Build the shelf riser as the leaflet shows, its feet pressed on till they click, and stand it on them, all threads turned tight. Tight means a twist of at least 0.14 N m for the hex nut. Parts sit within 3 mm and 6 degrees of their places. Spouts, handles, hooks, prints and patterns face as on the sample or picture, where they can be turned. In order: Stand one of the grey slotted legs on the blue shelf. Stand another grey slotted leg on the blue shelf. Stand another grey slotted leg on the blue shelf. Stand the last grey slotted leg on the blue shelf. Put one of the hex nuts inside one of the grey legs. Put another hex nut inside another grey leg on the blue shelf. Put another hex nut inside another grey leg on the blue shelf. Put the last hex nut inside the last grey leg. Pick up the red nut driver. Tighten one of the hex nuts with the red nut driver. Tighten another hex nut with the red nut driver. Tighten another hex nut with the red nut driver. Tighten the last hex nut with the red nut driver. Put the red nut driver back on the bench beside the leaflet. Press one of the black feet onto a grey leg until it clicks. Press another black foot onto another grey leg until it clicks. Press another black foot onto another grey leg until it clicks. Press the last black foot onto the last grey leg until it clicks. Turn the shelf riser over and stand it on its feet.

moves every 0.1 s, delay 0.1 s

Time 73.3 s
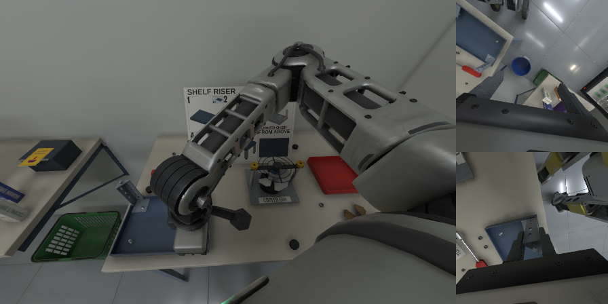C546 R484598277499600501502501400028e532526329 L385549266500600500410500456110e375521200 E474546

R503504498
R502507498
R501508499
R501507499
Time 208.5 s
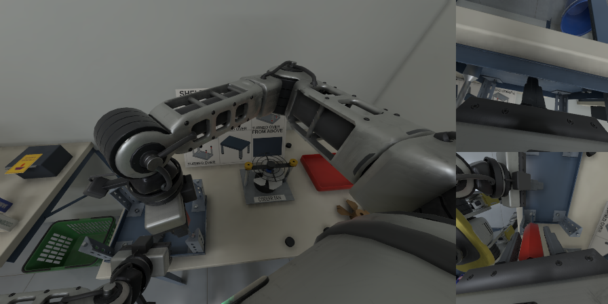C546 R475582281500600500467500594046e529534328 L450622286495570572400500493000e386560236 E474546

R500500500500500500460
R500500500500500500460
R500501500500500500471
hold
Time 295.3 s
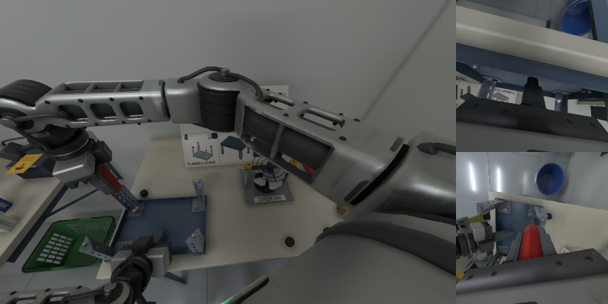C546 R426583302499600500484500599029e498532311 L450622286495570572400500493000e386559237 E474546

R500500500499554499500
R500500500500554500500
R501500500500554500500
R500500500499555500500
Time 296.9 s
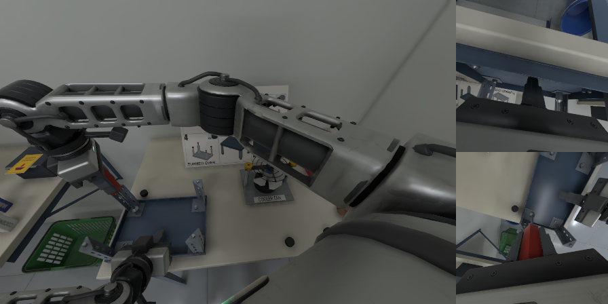C546 R426583302500600501557500418029e497533310 L450622286495570572400500493000e386559237 E474546

R500500500
R500500500499500500500
R500500500499500500517
hold
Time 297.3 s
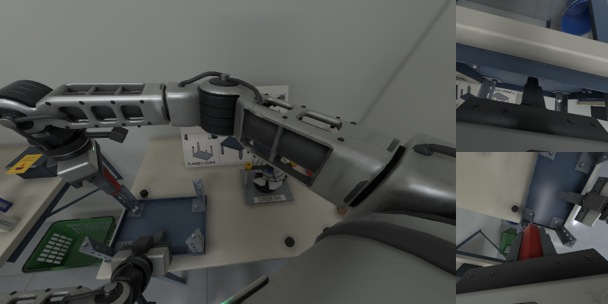C546 R426583302500600500557500418040e497533311 L450622286495570572400500493000e386559237 E474546

hold
hold
R499500501500497500500
R499500501500483500500
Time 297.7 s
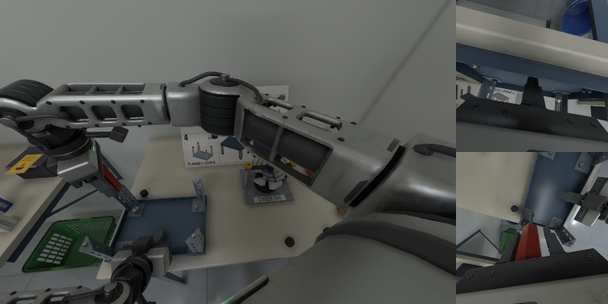C546 R426583302500600500558500419046e497533311 L450622286495570572400500493000e386559237 E474546

R500500500500468500500
R500501500500458500500
R500501500500452500500
R500500500500449500500
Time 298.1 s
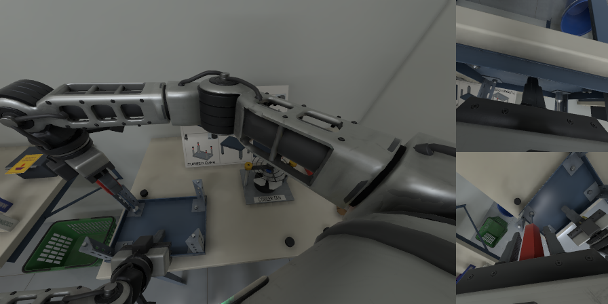C546 R426583302500600500597500475046e497533311 L450622286495570572400500493000e386559237 E474546

R500500500500448500500
R500500501501448500500e500501500
R500500501501448500500
R499500500500448500500
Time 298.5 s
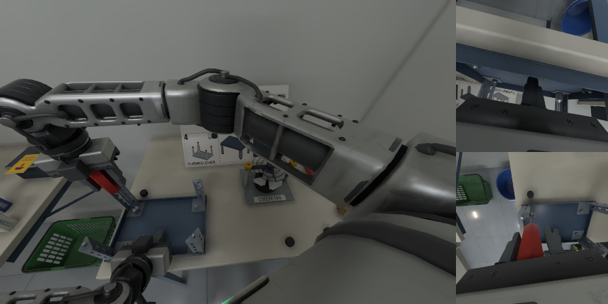C546 R426583302500600500590500543046e497532311 L451621286495570572400500493000e386559237 E474546

R499500500500451500500
R500500500500458500500
R500500501500468500500
R500501501500483500500
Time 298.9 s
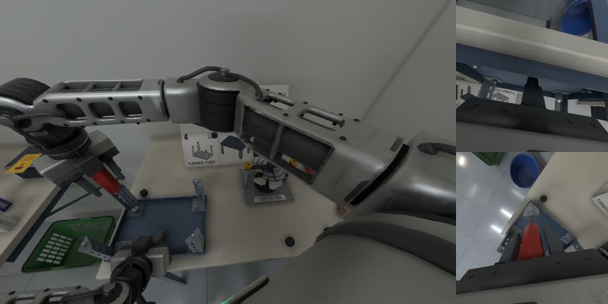C546 R426582302500600500544500590046e497531311 L450621286495570572400500493000e386559237 E474546

hold
hold
R500500500500500500460
R500500500500500500460
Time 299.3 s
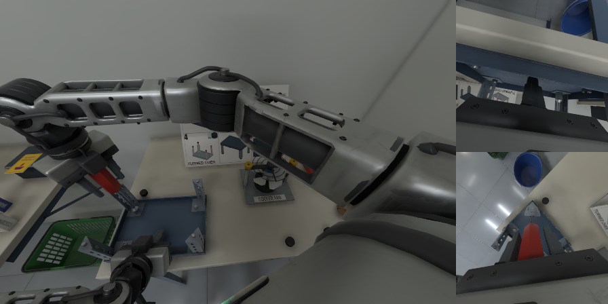C546 R426583302500600500543500590028e497531311 L450621286495570572400500493000e386559237 E474546

R499500500500500500471
hold
R500500500500503500500
R500500500500512500500
R500500501499521500500
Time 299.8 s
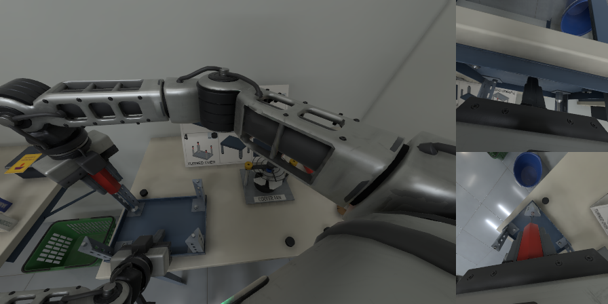C546 R426583302500600501550500587029e497531311 L450621286495570572400500493000e386559237 E474546

R500500501499525500500
R500500500500523500500
R500500500500513500500
hold
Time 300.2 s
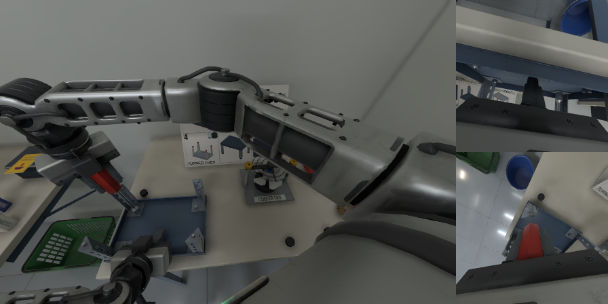C546 R426583302500600500572500569029e498531311 L450621286495570572400500493000e386559237 E474546

hold
R500500500500507500500
R500500500500513500500
R500500500500514500500
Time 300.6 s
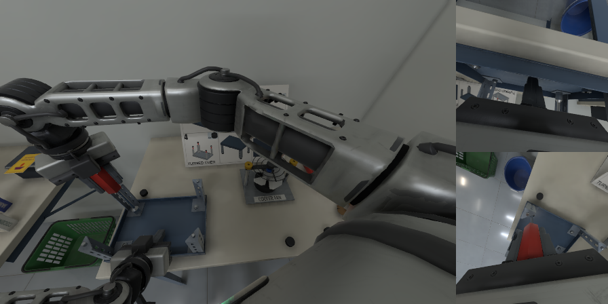C546 R426583302500600500579500561029e498531311 L450621286495570572400500493000e386559237 E474546

R500500500500513500500
R500500500500509500500
hold
hold
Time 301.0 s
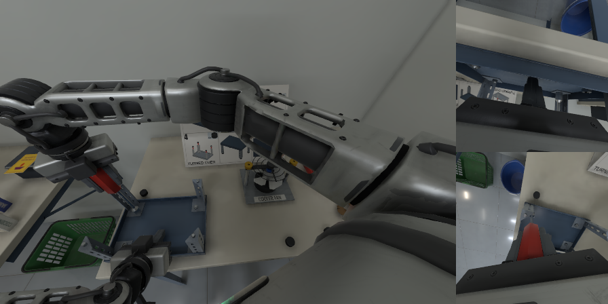C546 R426583302500600500585500552029e498531311 L450621286495570572400500493000e386559237 E474546

R500500500500500500500
R500500501500498500517
R500500501499497500500
hold
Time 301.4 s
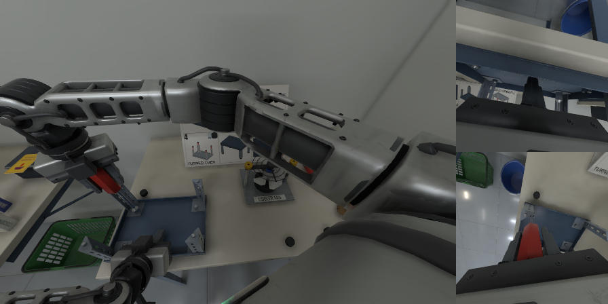C546 R426583302500600500584500554046e498531311 L450621286495570572400500493000e386559237 E474546

hold
R499500500500498499500
R499500500500486500500
R500500500500471500500
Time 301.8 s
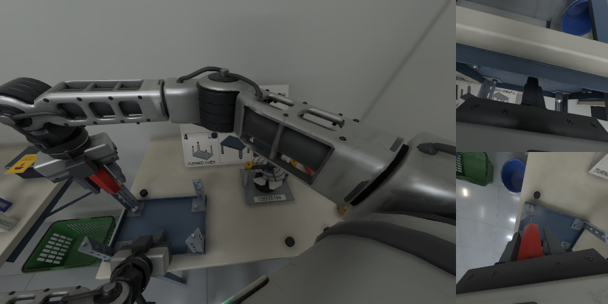C546 R426583302500600500575500567046e497531311 L450621286495570572400500493000e386559237 E474546

R500500500501460500500
R500500500500454500500
R500501500500451500500
R500501501500451500500
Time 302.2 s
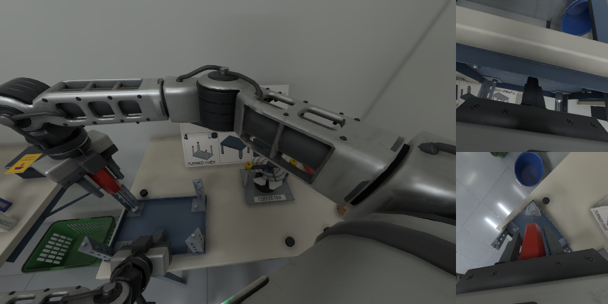C546 R426583302500600500514500599046e497531311 L450621286495570572400500493000e386559237 E474546

R499500501500451500500
R499500501500450500500
R500500500500450500500
R500500500500451500500
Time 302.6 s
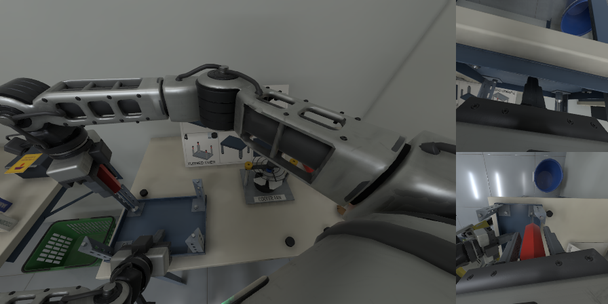C546 R426583302500600500442500581046e497530311 L450621286495570572400500493000e386559237 E474546

R500500500500451500500
R500500500500450500500
R500500501500450500500
R499500501500451500500
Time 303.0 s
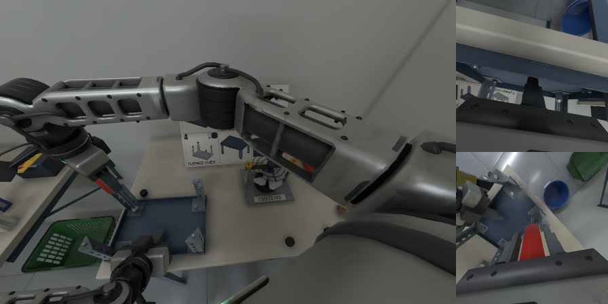C546 R426582302500600500402500519046e498530311 L450621286495570572400500493000e386559237 E474546

R499501500500451500500
R500501500500452500500
R500500500500459500500
R500500501500469499500
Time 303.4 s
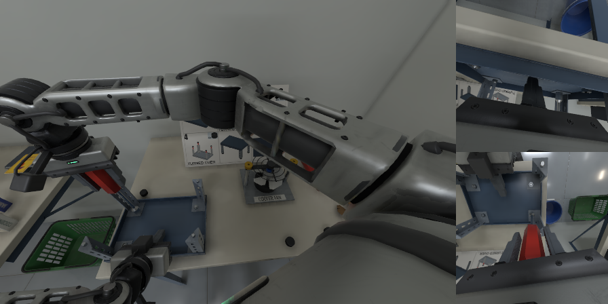C546 R426582302500600500411500455046e498529311 L450621286495570572400500493000e386559237 E474546

R500500500500482499500
hold
hold
hold
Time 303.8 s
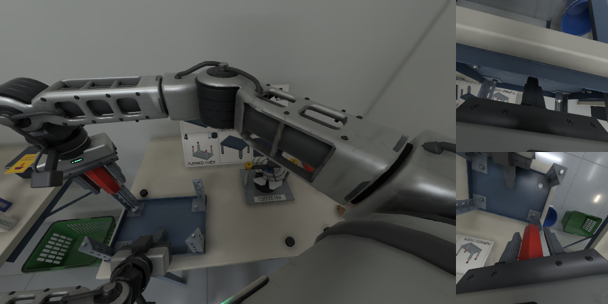C546 R426582302500600500416500446046e497529311 L450621286495570572400500493000e386559237 E474546

R500501501500500500460
R500501501500500500460
R500501500500500500460
R500500500500501500490
R500499500500500500490
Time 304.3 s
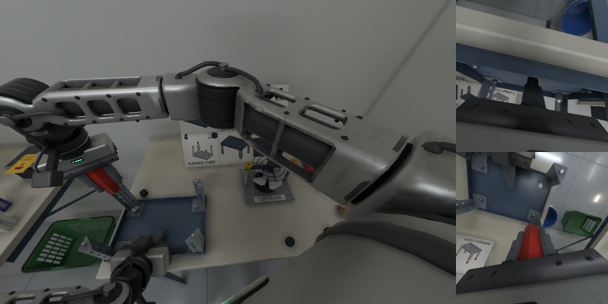C546 R426583302500600500416500446029e497529311 L450621286495570572400500493000e386559237 E474546

R499497500500500500490
R499493500
R500490500
R500490498500498500500
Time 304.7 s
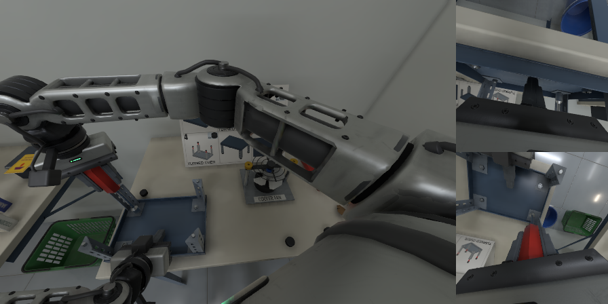C546 R426581302500600500416500446029e497528311 L450621286495570572400500493000e386559237 E474546

R500491496500494500500
R500494492500490500500
R501497488500486500500
R501499486500484500500
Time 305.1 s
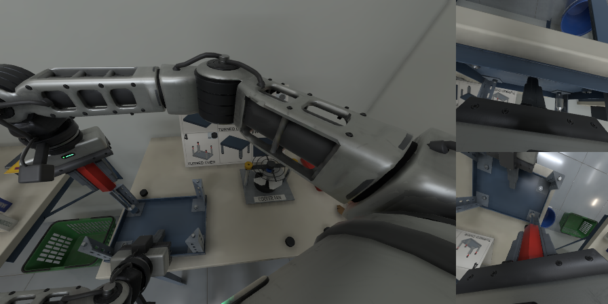C546 R426577299500600500423500437029e497527310 L450621286495570572400500493000e386559237 E474546

R501500485500483500500
R501500484499482500500
R501500484499482500500
R501499485500483500500
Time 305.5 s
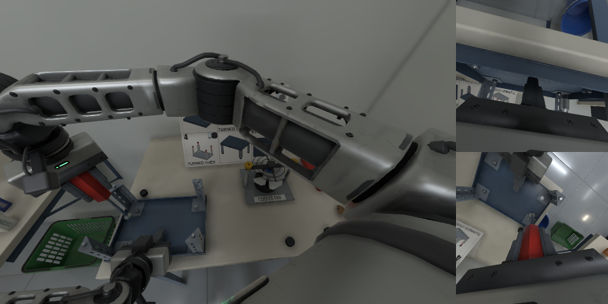C546 R427577291500600500445500416029e496527310 L450621286495570572400500493000e386559237 E474546

R501499485500483500500e496504497
R501500485500482500500
R501500484500482500500
R501499485500483500500
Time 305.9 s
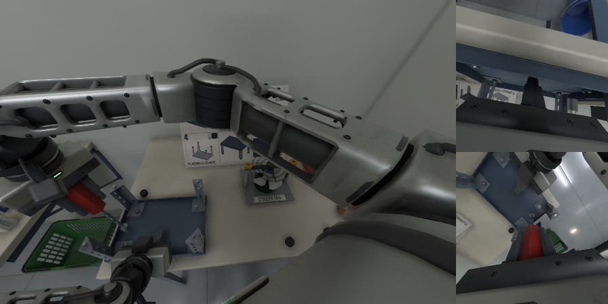C546 R427578285500600500467500406029e495528309 L450622286495570572400500493000e386559237 E474546

R501499485500483500500
R501501486500484500500
R501502489500487500500
R501503493500491500500
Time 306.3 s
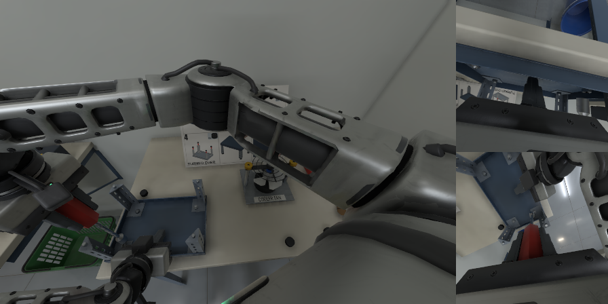C546 R428578279500600500491500400029e494528307 L450622286495570572400500493000e386559237 E474546

R500503496500495500500
hold
R500501500
hold
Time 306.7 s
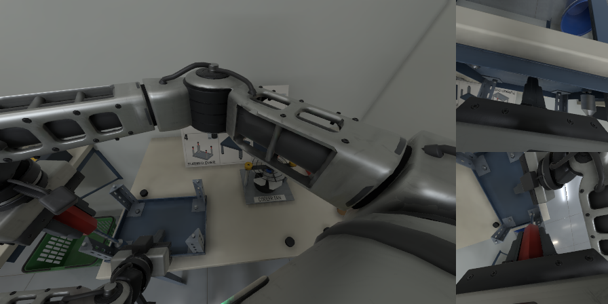C546 R428579277500600500498500400029e494529307 L450622286495570572400500493000e386559237 E474546

hold
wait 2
R499501501
R499503501
R500504500
